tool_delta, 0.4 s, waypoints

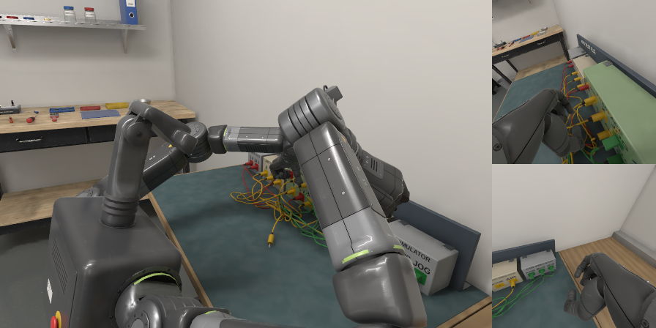R 224 260 497, 15 88 45, 95 0 -31, 13, tips 17 27 106, 18 67 108, 6 44 75, -10 40 67, -21 39 60. L 161 414 944, 31 94 18, 51 0 -86, 14, tips 17 -27 107, 17 -67 107, 6 -43 74, -10 -40 66, -21 -39 59. Base. Camera 531, 1 35 94, 100 -2 0

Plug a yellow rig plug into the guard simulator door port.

R500500500500500500501t500500500i499500500m500500499r500500500l500500500 L473518486501510499501t500500500i500500500m500500500r500500500l501500499 B500500500
